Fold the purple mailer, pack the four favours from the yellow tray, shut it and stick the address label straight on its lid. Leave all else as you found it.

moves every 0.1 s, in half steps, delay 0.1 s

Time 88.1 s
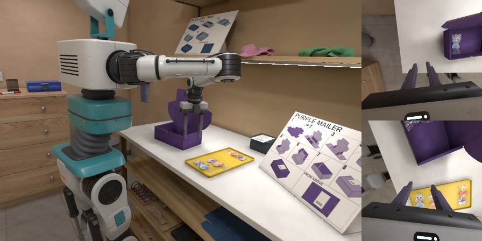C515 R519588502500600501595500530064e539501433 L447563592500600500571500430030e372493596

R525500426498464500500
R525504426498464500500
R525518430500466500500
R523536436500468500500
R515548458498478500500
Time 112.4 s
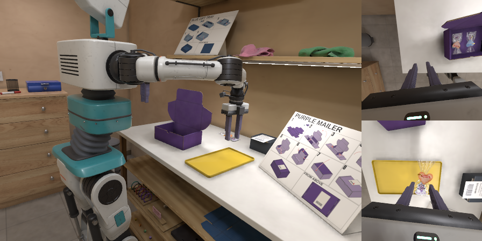C515 R565586498501600501589499545050e539503428 L447563592500600500571500430030e372493596

R396500485500538504500e496494470
R396502485500538502500e496498478
R398502489500538502500e498498488
R404502497498538502500
R414500511498538502500
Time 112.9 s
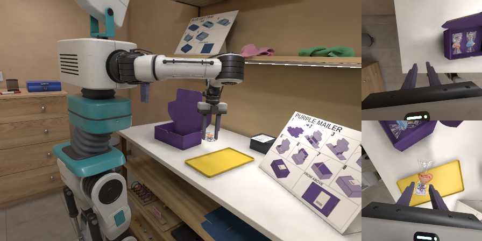C515 R537586494501600501599499511050e538501420 L447563592500600500571500430030e372493596

R424502525500538502500
R434500541500538502500
R441500555500538502500e505496568
R453500571500536502500e501494582
R463500584502536500500e495498590
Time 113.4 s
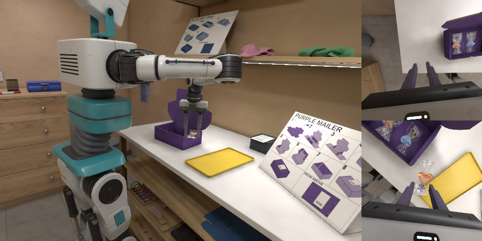C515 R517586502500600500597500475050e539501433 L447563592500600500571500430030e372493596

R469500592502538500500e489502594
R473500598502538500500e481504598
R475500602502538500500e475502594
R475504598502536500500
R479524582502530500500
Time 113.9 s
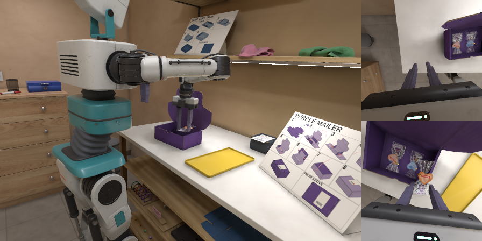C515 R508586527500600500582500443050e535502459 L447563592500600500571500430030e372494595

R485548560502522500500
R494570532502512500500
R500582510
R502582500
R502572498502500500511e492532508
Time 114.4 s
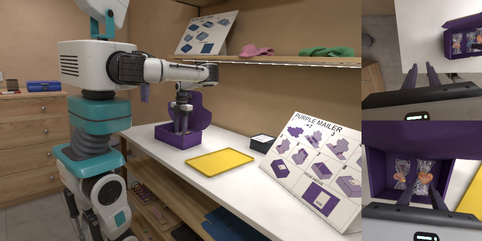C515 R505600541500600499571500429050e528511473 L447563592500600500571500430030e372494595

R500542500e494516506
R500514500
hold
hold
hold
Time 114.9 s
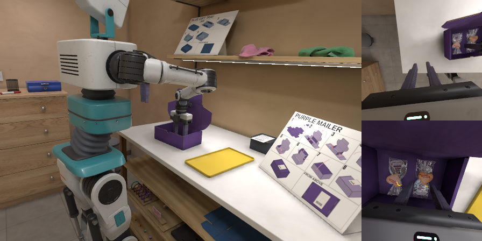C515 R505610541499600500571501429061e527515474 L447563592500600500571500430030e372493596

R500468500 L506496498500508500500
R500434500 L512494498500518500500
R502408500 L518492496500528500500
R502402496498496500497 L522492496500532500500
R508414492498482500500e508450486 L524490496500534500500
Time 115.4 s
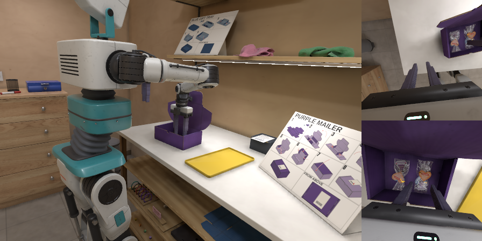C515 R505597541500600501571501429061e529509472 L449561591500600500562500422030e375493596

R516434486500470500500 L522490496500534500500
R520452482500466500500 L522490494500532500500
R520460482498464500496 L524490494500532500500e520492498
R520464482498462502500 L522492496498534500500e522488496
R520464484500462502500 L522492496498534500503e524492496
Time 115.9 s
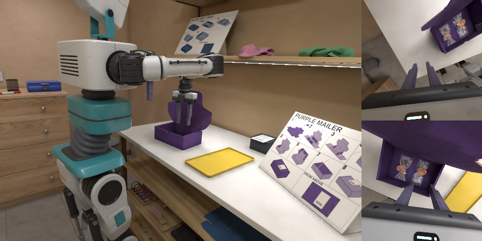C515 R509580537500600500586500450054e532500467 L456559590499600500535500406030e381492595

R520466482500462500500 L524490496500534498500
R520464482500462500495 L524488496500534498500
R520466484500464500500 L522490496500532500500
R520468488498464500500 L522492496500532500500
R522468492498462500500 L522492496500534500500
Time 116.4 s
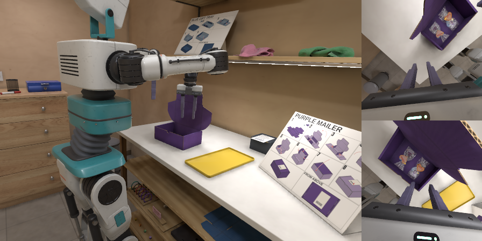C515 R514570533499600501599501484049e534496460 L462556589500600499503499400033e387491594

R522468498500462500496 L522492496500534500500
R522472500500464500500 L522490496500532500500
R522472502500464500500e498486500 L522490496500532500500
R522472504500462500500e498486500 L524490496500534500500
R522472504500462500495e498488500 L524490496500534498500
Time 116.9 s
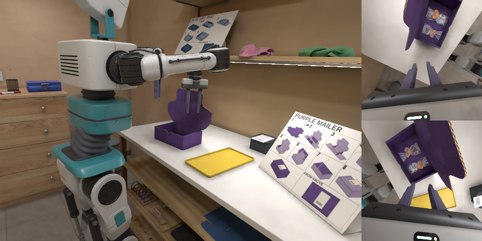C515 R520562532499600500598501519045e534494458 L468554588499600499472498404033e394491593

R524472504500462500500 L522490496500534498500
R524472504500462500500 L522492496500532500500
R522472504500462500500 L524492496500532500500
R524474508500464500496 L530494498500532500500
R534482518500464500500 L550502505500530500500
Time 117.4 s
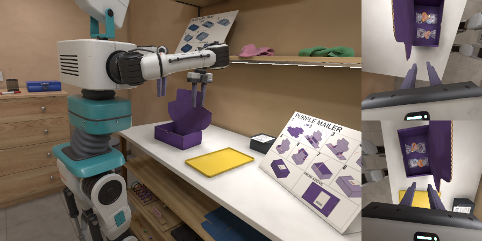C515 R527554533498600499585502553040e534491459 L474551587499600499443498418033e400491591

R546494531500468500500 L570514511500522500500e568500469
R548510539500480500500 L568520513500512500500e564502467
R542520538500492498500 L554516513e552510473
R526516526 L532510510502500498500
R514508514 L516504506
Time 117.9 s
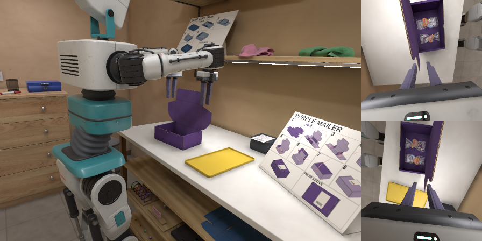C515 R537554541498600498571503571036e531492468 L490554589498600498429497429033e416492583

L506502502
R502502502 L502502500
hold
hold
R500524500500498500500 L500524500
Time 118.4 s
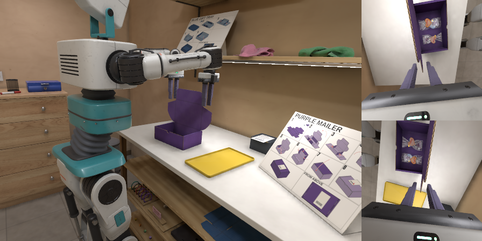C515 R539555543499600499571502571036e530493469 L492555590499600499429498429033e418493582

R500546500500498500497 L498546500
R502550502 L500550502
R500536502 L500536500
R500520500 L500518498
R500506498
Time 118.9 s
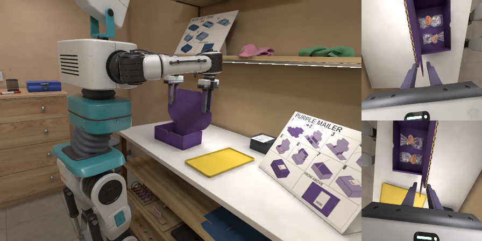C515 R539564543499600499570502571033e530498470 L492564590499600499430498429033e418497583

hold
R500500500500500500468 L500500500500500500467
hold
hold
hold
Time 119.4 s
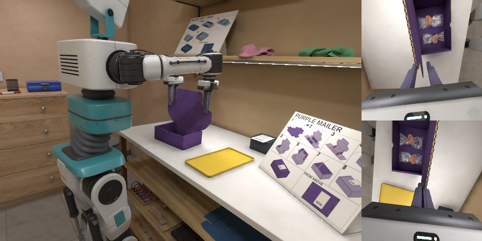C515 R539565543499600499570502571003e531498469 L491565590499600499430498429033e417498584

hold
hold
R498500500500502500500 L500500500500496500500
R496500498502516500500e502490496 L498500498500484500500
R494500494502528498500 L494500494502472498500e492490506
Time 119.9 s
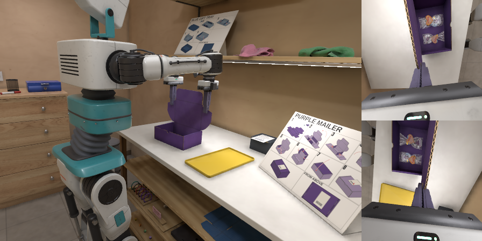C515 R539565543499600499571502571002e531498469 L491565590499600499430498428002e417498584

R492500494502534498500 L492500492502466498500
R490500494502536498500 L492500490502464498500
R490500492504536498500 L494500490502464498500
R490500492504536498500 L494500488502464496500
R488500494504536498500 L494500488502464496500
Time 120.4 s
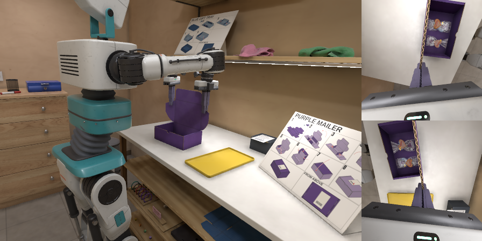C515 R537565541501600501589498546002e532496465 L490565588501600501455502411002e414496586

R488500494504536498500 L494500488502466496500
R486500494506534498500 L494502488502464494500
R486502494506536498500 L494502486502464494500
R486502496506536498500 L494502486502464494500
R486502496508536498500 L494502486502464492500e486492506
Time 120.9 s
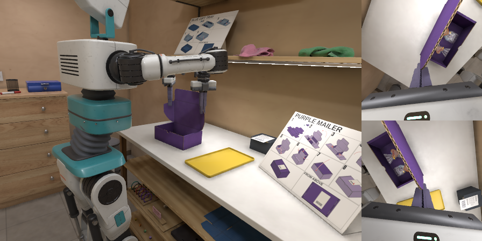C515 R534565539505600505599494515002e534496461 L488565584505600505487506401002e410496588

R486502496508536498500 L496502486502466492500e490490504
R486502496508534498500 L496502486502466492500
R486502496508534498500 L496504486502464492500
R486504496510534498500e502492490 L498504486502464490500
R486504498510536500500 L498504486502466490500
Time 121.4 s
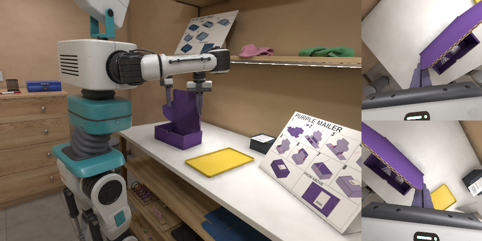C515 R530566538510599510598492481002e535496457 L487566581510599510521508402002e407494589

R486504498512536500500 L496504486502466490500
R486504498512534500500 L498506486500466488500
R486506498512534500500 L498506486500466488500
R486506498512534500500 L498506486500466488500e494496502
R486506498512534500500 L498506486500466486500e498494500
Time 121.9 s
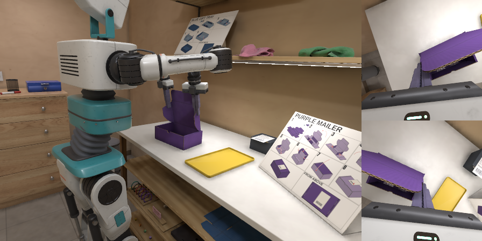C515 R527567537516597517586494450002e536495454 L486567577516597516551506414002e404494590

R486506498514534500500 L498506486500466486500
R486506498514532500500 L498508486502468484500
R486512492518520492500 L492514486508480482500
R482518484520506482500 L486518482518494478500
R480522482522500478500 L480522480522498478500
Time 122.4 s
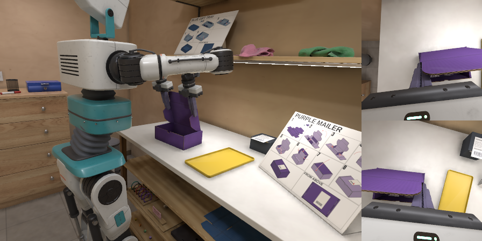C515 R523569536525594525569501428002e537496451 L485569573525594525573499432002e403494591

R482524482522500478500e504516488 L482524482522500478500
R484526484522500476500e502522498 L484526484524500478500
R484526484522500478500e500530504 L484526484522500478500
R486528486522502478500 L486528486522500478500
R488528488522502478500 L488528488522500478500e530538490
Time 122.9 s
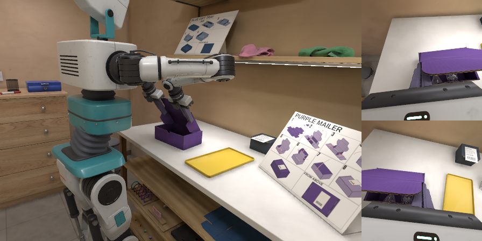C515 R518575531544578545569502428002e538502448 L480575569544578545573498432002e403499591

R488530490522500476500e496526512 L488532488524500476500e536544484
R490532490522500478500e490560522 L490532488522500478500
R490532492522502478500e486574524 L490532490522500478500
R492532494522500478500e482570522 L492532492522500478500
R494530496520500478500e480570514 L496530494520500478500
